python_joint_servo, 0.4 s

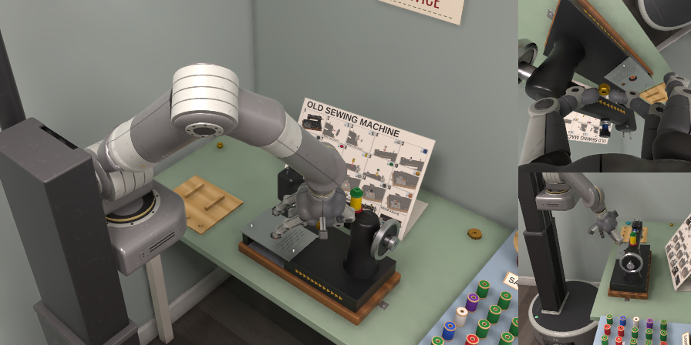R joints 96 43 56 127 -35 30 -161, 427 -248 241, 31 23 -92, -62 78 -2, 14, tips 0 -21 158, 30 105 171, 0 17 160, -30 106 170. Torso joints 863. Base. Camera -517 -943 1321, 57 54 -62, 67 -74 -2
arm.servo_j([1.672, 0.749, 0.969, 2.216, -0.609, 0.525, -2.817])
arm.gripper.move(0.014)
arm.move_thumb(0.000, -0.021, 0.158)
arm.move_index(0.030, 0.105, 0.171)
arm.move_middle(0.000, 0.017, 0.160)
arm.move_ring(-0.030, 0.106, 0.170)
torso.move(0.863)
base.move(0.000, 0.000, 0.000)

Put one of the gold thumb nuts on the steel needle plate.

arm.servo_j([1.527, 0.865, 0.806, 2.281, -0.780, 0.339, -2.708])
arm.gripper.move(0.000)
arm.move_thumb(0.000, -0.018, 0.157)
arm.move_middle(0.000, 0.013, 0.158)
arm.move_ring(-0.030, 0.107, 0.170)
